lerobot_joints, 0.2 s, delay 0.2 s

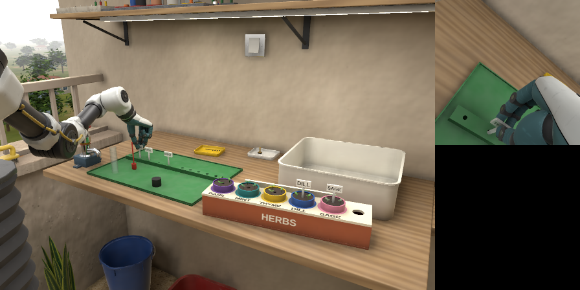R joints 46 -7 56 -22 -69 28, 674 -201 70, 0 0 -100, 92 -39 0, 0, tips 15 39 124, 23 54 125, 6 54 125, -9 40 62, -21 39 56. Torso joints 402. Base. Camera -505 -700 479, 94 16 -31, 16 -99 -1
{"j1.pos": 46.1, "j2.pos": -7.4, "j3.pos": 56.2, "j4.pos": -22.4, "j5.pos": -68.9, "j6.pos": 28.5, "grip.pos": 0, "thumb_x.pos": 15.3, "thumb_y.pos": 39.1, "thumb_z.pos": 124.4, "index_x.pos": 23.5, "index_y.pos": 54.5, "index_z.pos": 125.4, "middle_x.pos": 6.5, "middle_y.pos": 53.7, "middle_z.pos": 125.3, "ring_x.pos": -9.5, "ring_y.pos": 40.0, "ring_z.pos": 61.9, "little_x.pos": -20.7, "little_y.pos": 39.2, "little_z.pos": 56.2, "t1.pos": 401.9, "forward.pos": 0.0, "left.pos": 0.0, "turn_left.pos": 0.0}

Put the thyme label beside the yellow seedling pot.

{"j1.pos": 47.8, "j2.pos": -7.3, "j3.pos": 60.6, "j4.pos": -21.2, "j5.pos": -74.4, "j6.pos": 25.8, "grip.pos": 0, "thumb_x.pos": 16.0, "thumb_y.pos": 48.3, "thumb_z.pos": 121.4, "index_x.pos": 22.4, "index_y.pos": 49.5, "index_z.pos": 123.4, "middle_x.pos": 6.1, "middle_y.pos": 49.4, "middle_z.pos": 123.3, "ring_x.pos": -9.5, "ring_y.pos": 40.0, "ring_z.pos": 58.9, "little_x.pos": -20.7, "little_y.pos": 39.1, "little_z.pos": 54.2, "t1.pos": 401.9, "forward.pos": 0.0, "left.pos": 0.0, "turn_left.pos": 0.0}
